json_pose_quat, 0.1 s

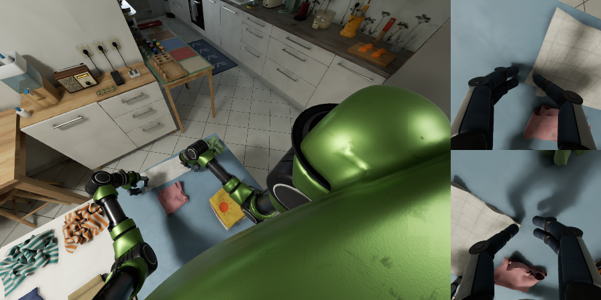R 507 -99 855, 0 0 -100, -77 -63 0, 23, tips 0 -21 146, 12 19 147, -12 19 147. L 562 183 845, 0 -1 -100, 20 -98 1, 23, tips 0 21 146, 12 -20 147, -12 -19 147. Base. Camera 90 -39 1649, 43 -31 -85, -58 -82 0
{"right": {"position": [0.507, -0.099, 0.855], "rotation": [0.002, -0.904, 0.428, 0.000], "gripper": 0.023, "thumb": [0.000, -0.021, 0.146], "index": [0.012, 0.019, 0.147], "middle": [-0.012, 0.019, 0.147]}, "left": {"position": [0.562, 0.183, 0.845], "rotation": [0.004, 0.995, 0.100, 0.002], "gripper": 0.023, "thumb": [0.000, 0.021, 0.146], "index": [0.012, -0.020, 0.147], "middle": [-0.012, -0.019, 0.147]}, "base": [0.000, 0.000, 0.000]}

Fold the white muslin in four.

{"right": {"position": [0.499, -0.113, 0.874], "rotation": [0.001, -0.904, 0.428, 0.000], "gripper": 0.026, "thumb": [0.000, -0.022, 0.146], "index": [0.012, 0.021, 0.147], "middle": [-0.012, 0.021, 0.147]}, "left": {"position": [0.561, 0.195, 0.847], "rotation": [0.003, 0.995, 0.100, 0.001], "gripper": 0.027, "thumb": [0.000, 0.023, 0.146], "index": [0.012, -0.021, 0.147], "middle": [-0.012, -0.022, 0.147]}}
